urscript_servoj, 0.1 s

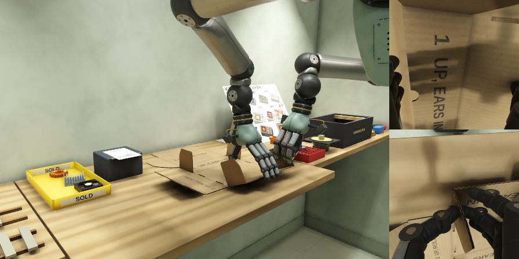R joints 51 45 -68 121 -83 -26 63, 410 -135 55, 9 21 -97, -5 98 20, 0, tips 0 -1 141, 23 28 146, 0 14 143, -23 28 146. L joints 90 7 -119 88 -62 13 -7, 443 15 30, -21 -1 -98, 98 3 -21, 126, tips 0 85 139, 23 -78 145, 0 -78 145, -23 -78 145. Torso joints 771. Base. Camera -106 673 321, 76 -62 -19, -63 -78 0
servoj([0.8983, 0.7884, -1.1841, 2.1045, -1.4569, -0.4594, 1.1008]) # right
rq_move(255) # right
set_thumb([0.000, -0.001, 0.141]) # right
set_index([0.023, 0.028, 0.146]) # right
set_middle([0.000, 0.014, 0.143]) # right
set_ring([-0.023, 0.028, 0.146]) # right
servoj([1.5785, 0.1256, -2.0849, 1.5430, -1.0820, 0.2268, -0.1239]) # left
rq_move(0) # left
set_thumb([0.000, 0.085, 0.139]) # left
set_index([0.023, -0.078, 0.145]) # left
set_middle([0.000, -0.078, 0.145]) # left
set_ring([-0.023, -0.078, 0.145]) # left
set_torso([0.771])
set_base([0.000, 0.000, 0.0000])

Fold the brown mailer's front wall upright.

servoj([1.1002, 0.7212, -1.3107, 1.9082, -1.4823, -0.1786, 1.0882]) # right
set_thumb([0.000, 0.015, 0.131]) # right
set_index([0.023, 0.028, 0.147]) # right
set_middle([0.000, -0.008, 0.132]) # right
set_ring([-0.023, 0.028, 0.147]) # right
servoj([1.5532, 0.1063, -2.1005, 1.4742, -1.0910, 0.3079, -0.1773]) # left
set_thumb([0.000, 0.077, 0.143]) # left
set_index([0.023, -0.078, 0.144]) # left
set_middle([0.000, -0.078, 0.144]) # left
set_ring([-0.023, -0.078, 0.144]) # left
set_base([0.000, 0.000, 0.0003])
